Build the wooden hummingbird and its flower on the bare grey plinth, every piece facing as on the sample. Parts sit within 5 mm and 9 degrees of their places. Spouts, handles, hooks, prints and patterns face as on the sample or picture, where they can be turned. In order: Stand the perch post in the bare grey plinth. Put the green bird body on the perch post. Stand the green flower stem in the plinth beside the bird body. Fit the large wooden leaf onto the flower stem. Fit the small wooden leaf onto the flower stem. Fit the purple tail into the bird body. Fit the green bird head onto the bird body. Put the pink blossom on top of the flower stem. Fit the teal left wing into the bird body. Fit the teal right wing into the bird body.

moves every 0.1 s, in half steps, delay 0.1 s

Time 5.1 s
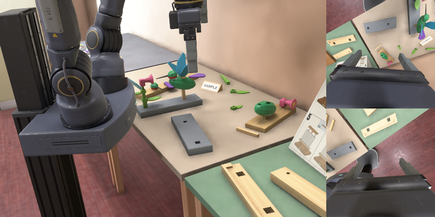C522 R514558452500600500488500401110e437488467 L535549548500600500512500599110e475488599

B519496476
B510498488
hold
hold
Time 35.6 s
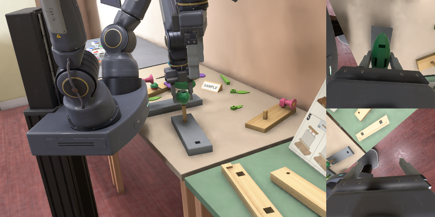C522 R514558447500600500483500401110e439488465 L507626571502600499598499520050e498498607

hold
L498502500
L498504500
L500506500
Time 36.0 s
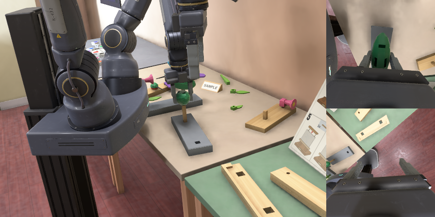C522 R514558447500600500483500401110e439488465 L507627571502600499598499520050e499498606

L500508500
L498508501
hold
hold
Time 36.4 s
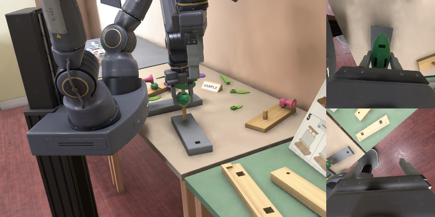C522 R514558447500600500483500401110e439488465 L507628571502600499598498519050e499499605

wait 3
L498504501
hold
L497506503
L497506503501500502500
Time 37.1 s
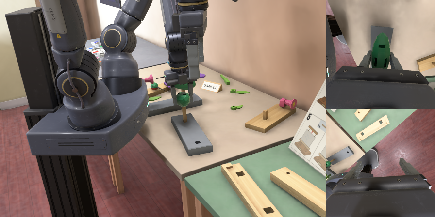C522 R514558447500600500483500401110e439488465 L507628571502600498598498520050e500499605

hold
hold
L498502501500500500500
Le507504506
